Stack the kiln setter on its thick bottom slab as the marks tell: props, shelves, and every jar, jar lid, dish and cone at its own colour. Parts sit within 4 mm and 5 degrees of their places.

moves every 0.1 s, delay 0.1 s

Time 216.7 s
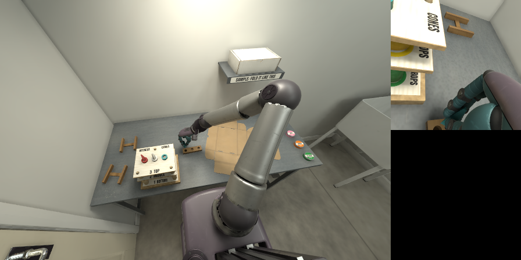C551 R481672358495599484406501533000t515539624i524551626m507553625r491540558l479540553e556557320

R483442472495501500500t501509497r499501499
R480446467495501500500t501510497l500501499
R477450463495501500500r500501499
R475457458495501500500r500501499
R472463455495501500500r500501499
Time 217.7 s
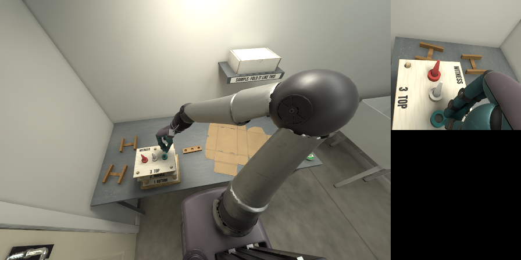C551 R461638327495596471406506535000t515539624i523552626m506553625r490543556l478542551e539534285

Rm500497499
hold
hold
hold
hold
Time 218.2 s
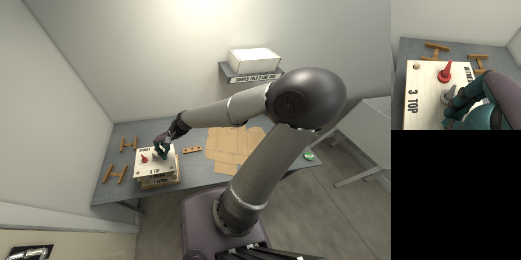C551 R459642323495595470406506535000t515539624i523552625m506553625r490543556l478542551e539535288

hold
R502500500
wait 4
R501500500
R501502502500501500500
R500503503500502499500
R499504504500503499500
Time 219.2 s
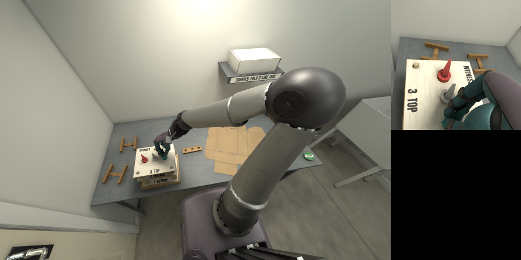C551 R459643324495595470406506535000t515539624i523552625m506553625r490543556l478542551e540535289

R499504504
R499505505500502499500
R500505505
R500504505
R500503505500501500500
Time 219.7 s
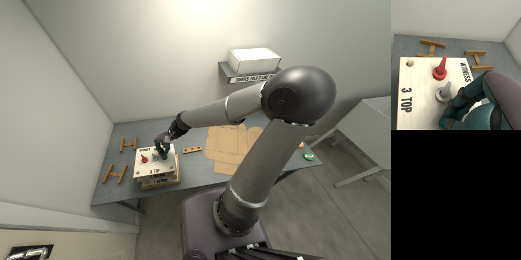C551 R459645326495595470408508538000t515539624i523552625m506553625r490543556l478542551e539536292

R500503505
R500503503502501501500
R501502500505500501500
R501502497507500501500t500506498m500496498
R502501495509500501500
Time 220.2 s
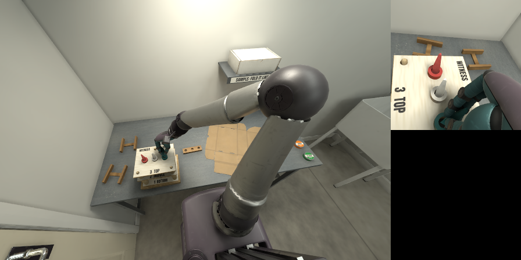C551 R458647328495596471408507539000t515539624i523552625m506553625r490543556l478542551e539537294

R502502494511500502500
R502503493512500502500
R503504493513500502500
R502504494513500502500
R502503495510500502500
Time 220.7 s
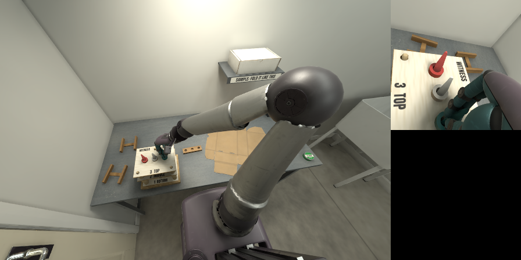C551 R458648326492599488408498539000t515539624i523552625m506553625r490543556l478542551e542536290

hold
hold
Ri500497499
hold
Rt500507498i499496499
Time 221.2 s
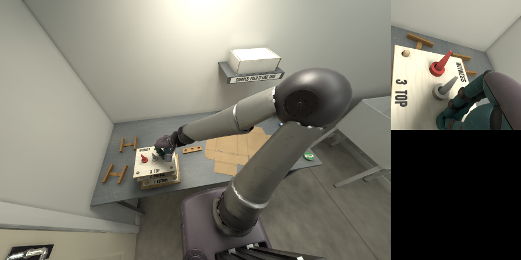C551 R458649326491599495408494539000t515539624i524552625m506553625r490543556l478542551e544537290

Rt500504499i499498500m500498499
Rt500501500i499500500m500499500
Rt500498500i500502500m500502500
Rt500496500i500506500m500504500
Rt500490500i500511500m500511500r500499502l500499501
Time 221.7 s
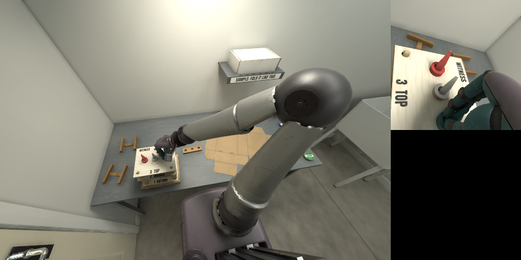C551 R459649326491599495408494539002t515537624i524554626m506555625r490543556l478542551e544537290

Rt500481500i501520499m500523499r500498503l501498503
Rt500485500i500518499m500518500r500497504l501498506
Ri500510500m500509500r500499506l500500504
Rr500500504l500499502
Rr500500504l500500502
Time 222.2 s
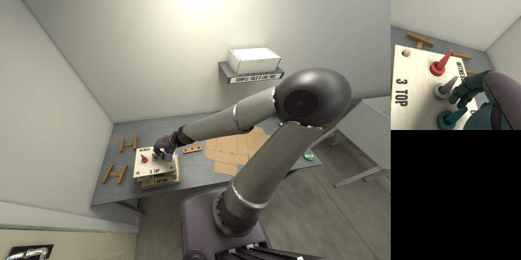C551 R459649326491599495408494539040t515520624i524575625m506575625r490541562l478540556e544537291

hold
Rr500500502l500500502
R501492500
R501478500r500500501
R501467500l501500501
R501464499e481486445
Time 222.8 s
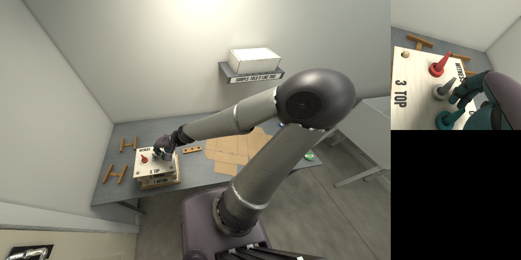C551 R459647326491599495408494539040t515519624i524574625m506575625r490541566l478540559e544536287

R501468499e468488441
R501471499e446492431
R500471500e434499430
R499462502e439506434
R499448504e460509446
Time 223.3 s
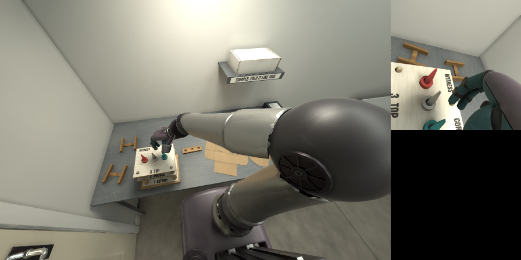C551 R459633326491600495408494539040t515519624i524574625m506575625r490540566l479540559e528531261

R499437509e487506465
R500434515e507501487
R499451528e524494522
R497475542
R496506550
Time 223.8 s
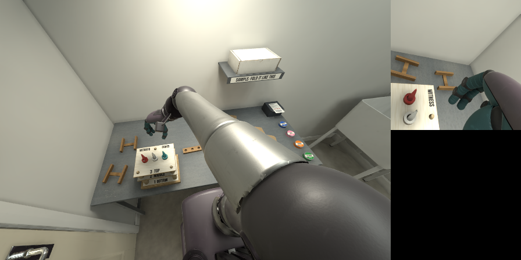C551 R458610331491599496408493539040t515519624i524574625m506575625r490540566l479540559e521533249

R495530549
R496542538
R495544526
R497532514
R498518505
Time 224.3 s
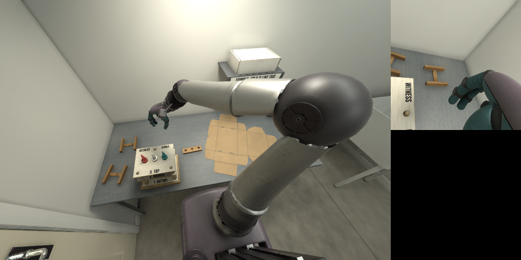C551 R456619349491599494408494539040t515519624i524574625m506575625r490540566l479540559e539534282

hold
R501501499
hold
hold
hold
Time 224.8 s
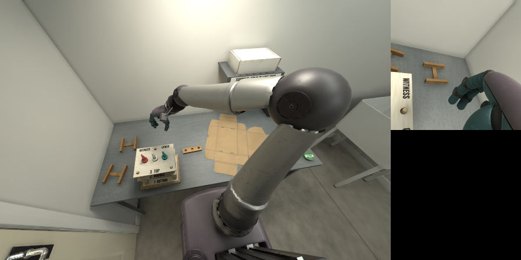C551 R455624351491599495408494539040t515519624i524574625m506575625r490540566l479540559e541535288

hold
hold
hold
hold
hold
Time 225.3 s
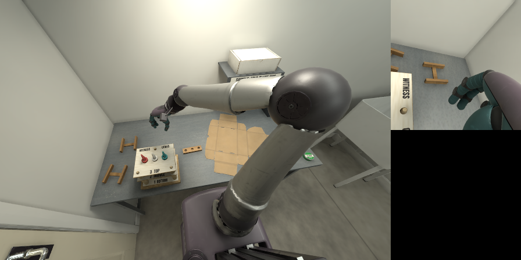C551 R455624350491599495408494539040t515519624i524574625m506575625r490540566l479540559e541535288

done
